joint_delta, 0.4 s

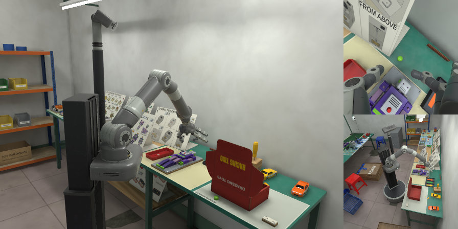R joints -53 47 7 87 -1 19 54, 442 655 918, 18 48 -86, 98 -14 13, 68, tips 0 -56 176, 30 125 157, 0 35 164, -30 125 157. Torso joints 776. Base. Camera 339 -1150 1558, -2 97 -24, 100 3 3

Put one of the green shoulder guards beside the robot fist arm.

R667621713427460453291477t500518485i500500500m500493496r500501500 B500500500
